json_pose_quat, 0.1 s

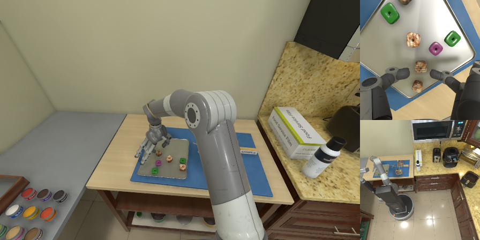R 612 256 68, -1 -1 -100, -61 79 0, 45, tips 0 -35 158, 30 125 157, 0 33 160, -30 125 157. Base. Head -2 39. Camera 26 155 753, 78 -3 -63, -4 -100 0
{"arm": {"position": [0.612, 0.256, 0.068], "rotation": [0.003, 0.324, -0.946, 0.002], "gripper": 0.045, "thumb": [0.000, -0.035, 0.158], "index": [0.030, 0.125, 0.157], "middle": [0.000, 0.033, 0.160], "ring": [-0.030, 0.125, 0.157]}, "base": [0.000, 0.000, 0.000], "head": [-0.036, 0.675]}

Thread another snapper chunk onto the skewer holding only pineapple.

{"arm": {"position": [0.614, 0.262, 0.056], "rotation": [0.000, 0.325, -0.946, -0.001], "thumb": [0.000, -0.036, 0.158], "index": [0.030, 0.124, 0.158], "ring": [-0.030, 0.124, 0.157]}}
